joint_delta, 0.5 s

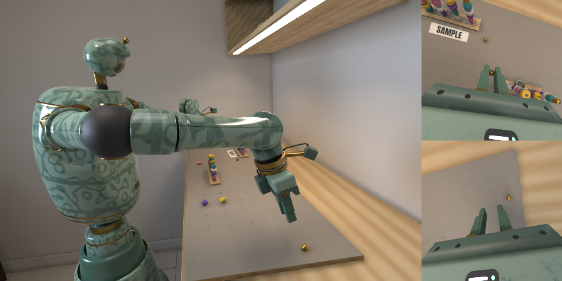R joints 109 53 -109 78 -110 77 0, 624 -385 80, 28 2 -96, 5 -100 0, 25. L joints 74 35 -63 126 99 -137 -51, 495 141 115, 50 4 -86, 7 -100 0, 12. Torso joints 273. Base. Camera 443 -843 391, 3 97 -25, 100 -5 -8

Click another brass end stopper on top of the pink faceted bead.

R461482511371547476392500 L519419414511504467619489 B500500500
